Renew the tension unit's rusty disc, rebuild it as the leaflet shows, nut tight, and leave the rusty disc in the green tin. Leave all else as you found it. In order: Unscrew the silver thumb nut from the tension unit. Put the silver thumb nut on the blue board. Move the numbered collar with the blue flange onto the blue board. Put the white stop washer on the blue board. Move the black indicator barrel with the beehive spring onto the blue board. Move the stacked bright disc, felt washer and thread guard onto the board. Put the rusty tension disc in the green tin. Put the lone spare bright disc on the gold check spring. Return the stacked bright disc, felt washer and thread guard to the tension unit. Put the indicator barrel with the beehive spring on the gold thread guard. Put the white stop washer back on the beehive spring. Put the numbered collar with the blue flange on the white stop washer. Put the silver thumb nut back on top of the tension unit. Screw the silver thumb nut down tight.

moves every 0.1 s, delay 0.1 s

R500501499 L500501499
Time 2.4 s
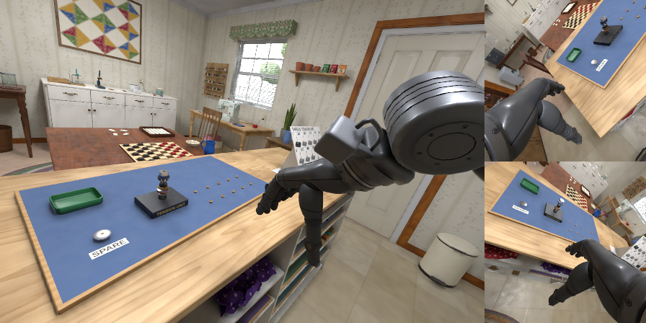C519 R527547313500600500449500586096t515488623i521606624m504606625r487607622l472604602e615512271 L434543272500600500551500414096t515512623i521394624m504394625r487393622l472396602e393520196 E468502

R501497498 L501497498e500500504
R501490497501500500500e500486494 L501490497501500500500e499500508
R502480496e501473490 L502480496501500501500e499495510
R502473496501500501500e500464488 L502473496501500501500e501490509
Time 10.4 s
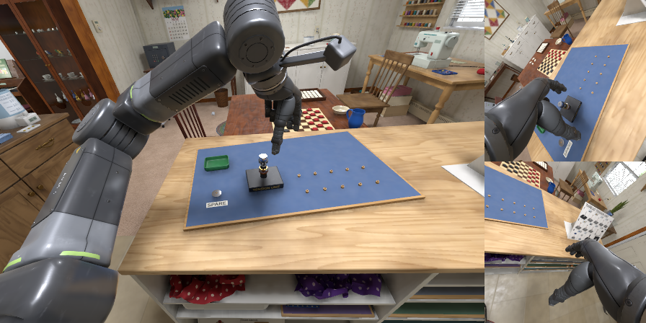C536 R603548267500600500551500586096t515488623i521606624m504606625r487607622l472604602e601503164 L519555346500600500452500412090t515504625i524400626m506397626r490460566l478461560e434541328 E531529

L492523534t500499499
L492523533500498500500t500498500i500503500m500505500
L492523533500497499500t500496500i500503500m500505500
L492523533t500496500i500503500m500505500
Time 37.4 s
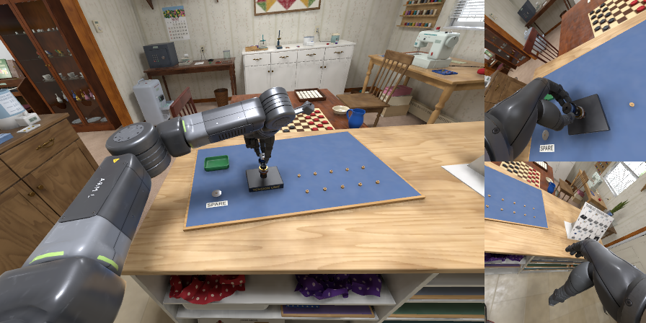C536 R603548267500600500551500586096t515488623i521606624m504606625r487607622l472604602e601503164 L510591380500600500517500401022t517472624i524435625m506434625r490458557l478458551e438551330 E531529

L499500498500562500500t499503500i500497500m500497500
L500500497500559499500e469508492
L501500498500558499500i500498500r500501502l501502502
L500499499501555499500t500502500i499498500r500501506l500501503
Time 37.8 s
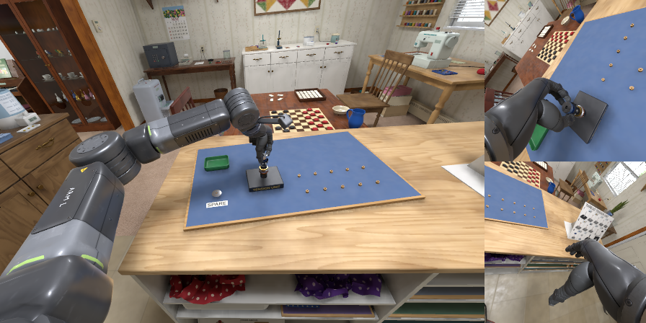C536 R603548267500600500551500586096t515488623i521606624m504606625r487607622l472604602e601504164 L510591379499600499442498419028t516475624i524432625m506431625r490458557l478459552e424554327 E531529

L500499499501553499500m500499500r500501506l500502505
L500500499500552498500t499496500i500504500m500503500r500501507l501501506
L501499498500553498500i500504500l501501505
L501500498500553499500t500495500i500504500m500504500
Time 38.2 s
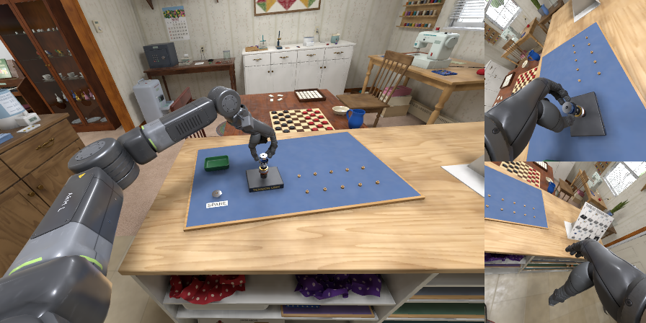C536 R603548267500600500551500586096t515488623i521606624m504606625r487607622l472604602e601504164 L510591380499600500403499476024t515473624i524434625m506433625r490460565l479461559e426558328 E531529

L501500497500549499500t500499500i499500500m501500500
L501500497500540499500t501493498i499503499m500502499r500500499l500500499e547496509
L500501497501514500500t501485495i499507498m500506498r500500497l500500497
L500500498501485501500t502479493i499510497m499509497l501500497
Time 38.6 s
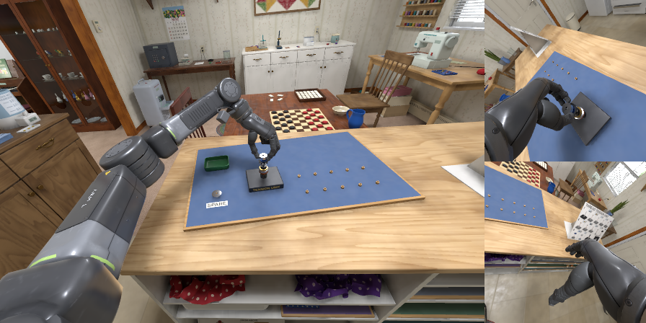C536 R603548267500600500551500586096t515488623i521606624m504606625r487607622l472604602e601504164 L510591380500600499403501526018t516470624i523436625m506435624r490460565l479461558e437558330 E531529

L500500498501462501500r500500497
L500499498501452500500i499509498m500509497r500500497l501499498
L500499498501449500500l501500498
L501500498500449499500t501483494i499508498m500508497r500500497l500500498e486490496
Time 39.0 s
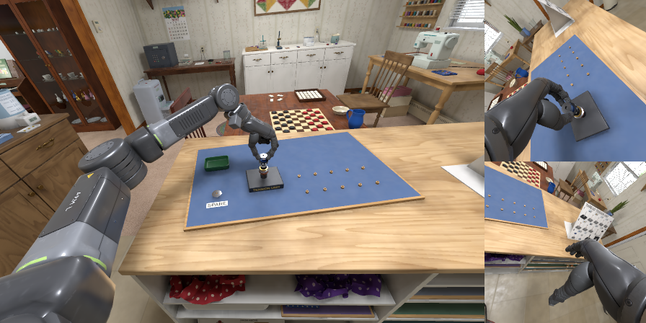C536 R603548267500600500551500586096t515488623i521606624m504606625r487607622l472604602e601504164 L510591380499600500405499469017t516468624i524437625m506435624r490460561l479460555e425557327 E531529

L501500498500449499500t501485495i499507498m500507497r500500497l500500498
L501500498500450500500t500487496i499505498m500506498l500500498e506497502
L501500499500449500500t500490497i499504498m500505498r500499497l500499498
L501500499500446500500t500491498i499504499
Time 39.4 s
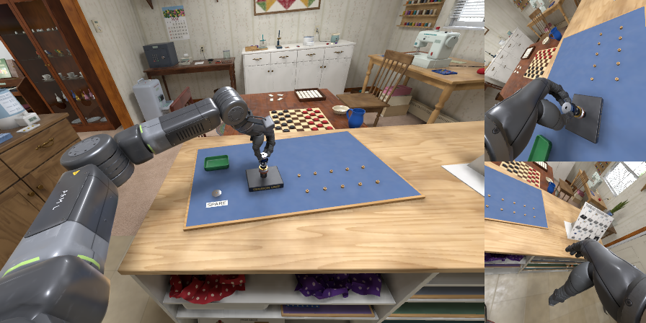C536 R603548267500600500551500586096t515488623i521606624m504606625r487607622l472604602e601503164 L510591379500600500445500416017t516469624i524437625m507435624r490460558l479460553e424554327 E531529

L501500499500441500500t500490497l500499499
L501500498500439500500t501489497r499499499l500499499e548490510
L500500499500438501500m499504499
L500500499500445501500t501490497r500498499l500499499
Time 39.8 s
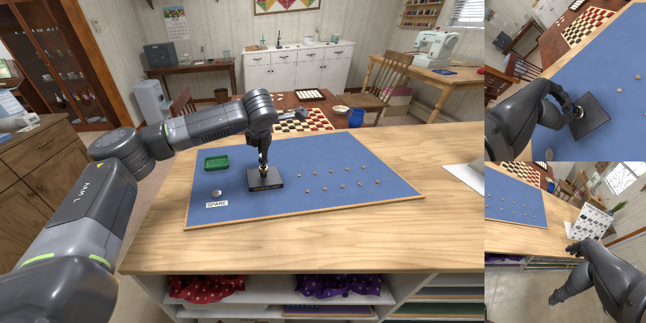C536 R603548267500600500551500586096t515488623i521606624m504606625r487607622l472604602e601503164 L511591380501600500522500402018t516469624i523437625m506436624r490459556l478459551e439551331 E531529

L500500498500455501500t500491498i499503499
L499500498500480500500t500496499i500501499m500502499r500499500
L499500498500509500500t500501500i500499500m501500500r500501501l500501501e496498500
L499500498500536500500i500499500m501499500
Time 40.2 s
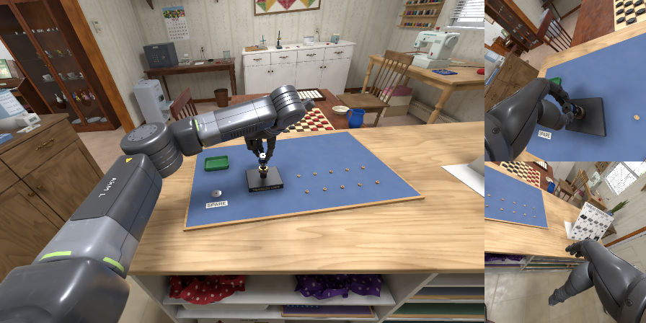C536 R603548267500600500551500586096t515488623i521606624m504606625r487607622l472604602e601503164 L510591380501600500551500414019t516470624i523436625m506436624r490458556l478458551e447551331 E531529

L499500497500552500500t500501500i500498500m500498500
L499500498500560500500t499502500i500498500m500497500e453505493
L499501498500563500500t499503500i500497500m500496500
L500500498501561500500i500497500m500498500
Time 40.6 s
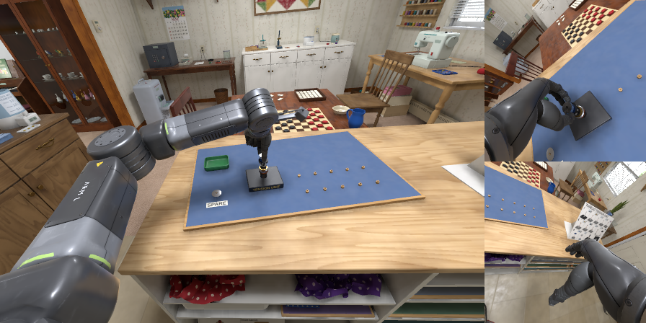C536 R603548267500600500551500586096t515488623i521606624m504606625r487607622l472604602e601503164 L510591380499600499480499402025t516473624i523433625m506432625r490458557l478459552e430552329 E531529

L501500497501558499500t500502500
L501499498500556499500t500502500r500502503l500500502
L500499499500554498500t499502500m500499500r500501506l501501505
L500499499500553498500t499497500i500501500m500501500r500501508l501502507
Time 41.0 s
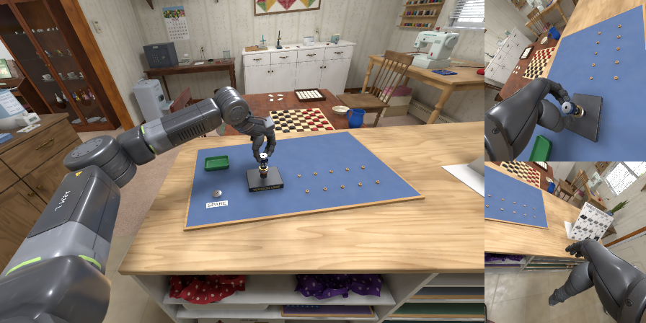C536 R603548267500600500551500586096t515488623i521606624m504606625r487607622l472604602e601504164 L510591379499600499419498441029t516475624i523431625m506431625r490460560l478460554e423556327 E531529

L500500499500553499500t499495500i500504500m500504500l501501506e524507507
L501500498500553499500
L501500498501550499500t500497500i500504500m500504500
L501500497500543499500t500497499i500501500m500499500
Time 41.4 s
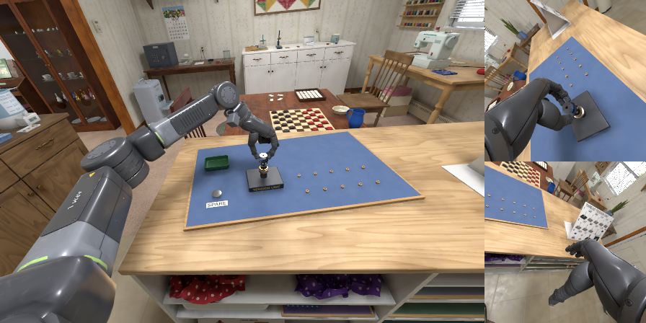C536 R603548267500600500551500586096t515488623i521606624m504606625r487607622l472604602e601504164 L510591380500600500400500506021t515471624i524434625m506435625r490460566l479461560e432558329 E531529

L500500497500529499500t501489497i499503499m500503499r500499498l500500498
L500500497500514500500t502482494i499507498m500507497r500500497
Lt502480493i499508498m500508497l501500497
Lt501481494i499508498m499509497r500500497
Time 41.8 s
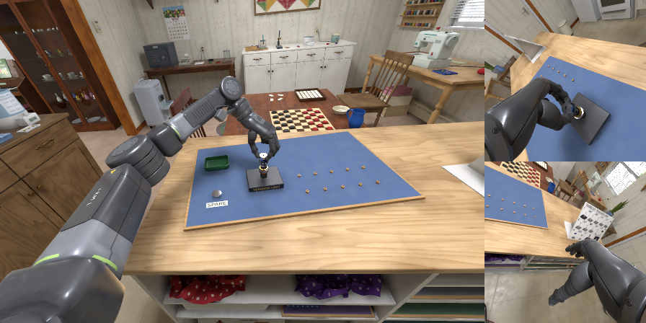C536 R603548267500600500551500586096t515488623i521606624m504606625r487607622l472604602e601504164 L510591380500600499405501533017t516468623i523436625m506435624r490460563l479461558e440558331 E531529

L501499497t500484495i499507498m499508497r500500497l501499498
L501499497501496500500t499489497i500504499m500505499r500500497l500500498
L501499498501483500500r500500497l500500498
L501500498501469500500t500487496l500500498e477500496
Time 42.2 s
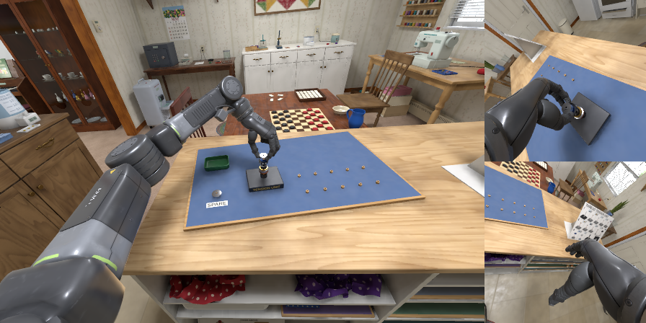C536 R603548267500600500551500586096t515488623i521606624m504606625r487607622l472604602e601504164 L510591379500600500403500525018t516469624i524437625m506436625r491460560l479460555e437558330 E531529

L500500498500456500500t500488496i499503499r500499497l500499498
L500500498500450500500t500493498i499500500m500502499l500499498
L500500498500448500500l500499498
L501500498501448500500t500493498i500502499m499504498r499499499
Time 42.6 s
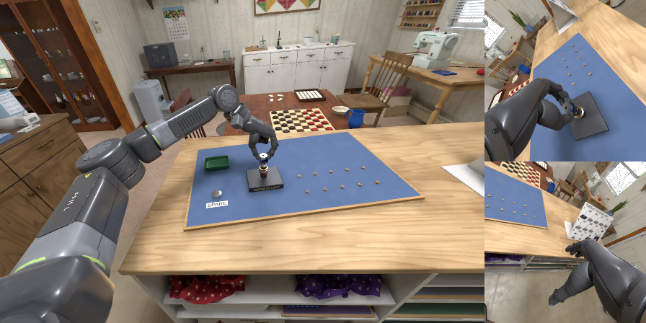C536 R603548267500600500551500586096t515488623i521606624m504606625r487607622l472604602e601504164 L510591380499600500407499464018t516469624i523436625m507435625r491459557l479459552e424557327 E531529

L501500498500448500500t500490497i500504499m499505498l500499499
L501500499500448499500t500488497m500506498r499498499
L501500499500448499500t501487496i499505499
L501500499501444500500m500506498
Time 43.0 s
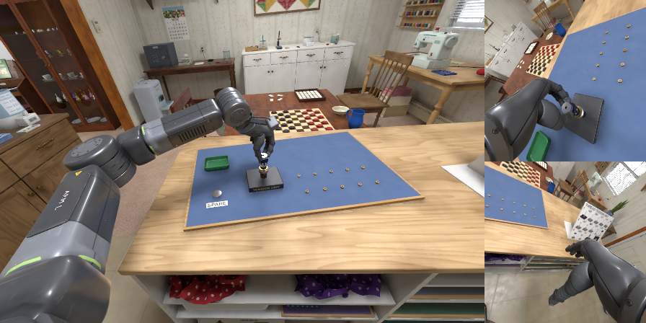C536 R603548267500600500551500586096t515488623i521606624m504606625r487607622l472604602e601504164 L510591379500600500451500413018t515469624i524437625m507435625r490457556l478458551e425554327 E531529

L501500499500440501500t501486496m499507498
L500500499500438501500t501487497e554493511
L500500499500440500500t501488497m500506498
L499500499500448501500i500503499
